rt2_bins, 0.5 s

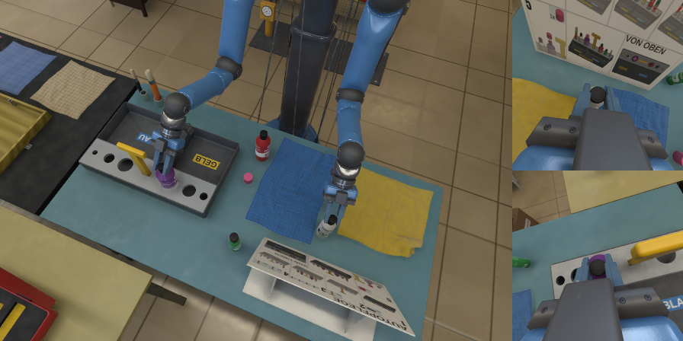R 652 -269 1001, 66 -7 -75, -10 -100 0, 28. L 587 306 969, 66 12 -75, 18 -98 0, 27. Base. Camera 973 182 1911, -43 -16 -89, -38 92 2

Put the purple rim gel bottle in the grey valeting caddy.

0 128 128 120 129 128 128 145 128 128 128 128 128 128 255 128 128 128
